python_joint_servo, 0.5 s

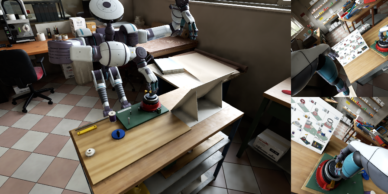R joints 135 26 -102 119 61 -80 97, 662 71 151, 0 2 -100, 100 1 0, 18, tips 22 37 153, 35 74 155, 9 76 155. L joints 124 95 -49 123 96 -95 30, 477 484 423, 0 0 -100, -100 0 0, 119, tips 21 14 152, 30 -130 154, 6 -130 154. Torso joints 399. Base. Camera 1467 -424 746, -72 41 -56, 49 87 0
right.servo_j([2.348, 0.455, -1.785, 2.072, 1.061, -1.398, 1.698])
right.gripper.move(0.018)
right.move_thumb(0.022, 0.037, 0.153)
right.move_index(0.035, 0.074, 0.155)
right.move_middle(0.009, 0.076, 0.155)
left.servo_j([2.161, 1.652, -0.862, 2.148, 1.679, -1.657, 0.517])
left.gripper.move(0.119)
left.move_thumb(0.021, 0.014, 0.152)
left.move_index(0.030, -0.130, 0.154)
left.move_middle(0.006, -0.130, 0.154)
torso.move(0.399)
base.move(0.000, 0.000, 0.000)

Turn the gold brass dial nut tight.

right.servo_j([2.443, 0.172, -1.890, 1.797, 1.537, -1.816, 2.625])
right.gripper.move(0.003)
right.move_thumb(0.022, 0.043, 0.151)
right.move_index(0.032, 0.067, 0.153)
right.move_middle(0.009, 0.070, 0.153)
left.servo_j([2.163, 1.650, -0.860, 2.149, 1.680, -1.659, 0.519])
